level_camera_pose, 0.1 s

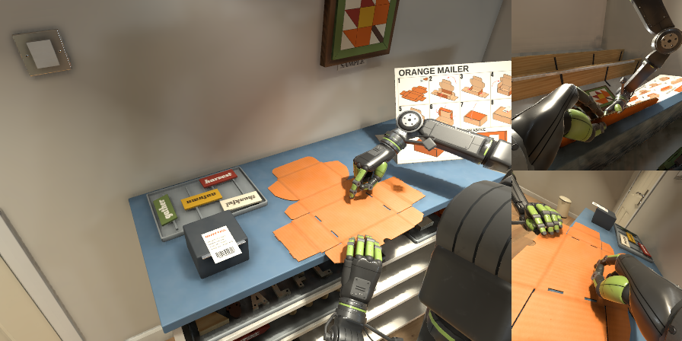R 288 604 728, -15 96 -26, -93 -22 -29, 0, tips 33 78 94, 28 101 124, 6 40 64, -10 37 59, -22 37 55. L 248 615 539, 29 7 95, -17 99 -2, 7, tips 16 -36 125, 21 -57 126, 4 -58 125, -12 -59 122, -28 -60 109. Base. Camera 620, -2 58 82, 100 4 0
R572651432485596474407478471000t500500500i500500500m500500500r500500500l500500500 L562654385529507595483599498007t500500500i500500500m500500500r500500500l500500500 B500500500

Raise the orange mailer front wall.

R572651440486594470407477471000i501508498m500500499 L562654386529507595483599498000t499495500i500506500m500505500r500505500l500505500
